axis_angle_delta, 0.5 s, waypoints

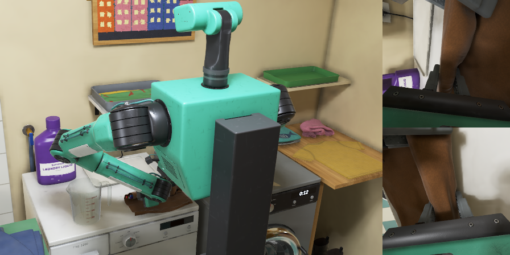R 488 -70 17, 1 13 -99, 100 0 1, 38. L 493 40 30, 85 2 -52, -52 1 -85, 27. Base. Camera -1005 691 991, 80 -47 -38, -49 -87 5

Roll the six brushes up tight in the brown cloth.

right position: 0.0 0.0 -0.1; rotation: -0.18 0.97 -0.19 0.2; gripper: 3.7
left position: -0.3 -0.1 0.4; rotation: 0.43 0.89 0.18 0.1; gripper: 3.7
